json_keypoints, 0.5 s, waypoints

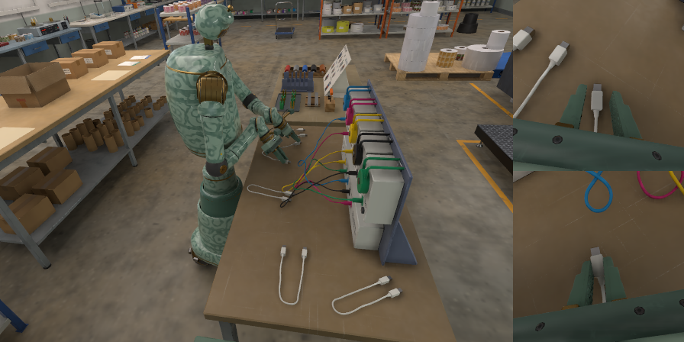R 336 -171 901, 54 -38 -75, -56 -83 2, 15. L 437 26 900, 66 11 -74, 15 -99 -2, 32. Base. Camera 134 -1315 1674, 5 81 -58, 99 -9 -5
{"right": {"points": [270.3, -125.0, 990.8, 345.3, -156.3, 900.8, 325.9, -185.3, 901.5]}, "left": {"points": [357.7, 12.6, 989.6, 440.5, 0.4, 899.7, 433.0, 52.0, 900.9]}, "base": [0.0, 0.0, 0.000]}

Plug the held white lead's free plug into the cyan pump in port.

{"right": {"points": [270.3, -124.9, 990.9, 341.2, -162.4, 901.0, 330.1, -179.0, 901.4]}, "left": {"points": [356.4, 12.0, 982.6, 439.4, -1.9, 892.7, 431.0, 52.5, 893.4]}, "base": [0.0, -0.1, 0.000]}
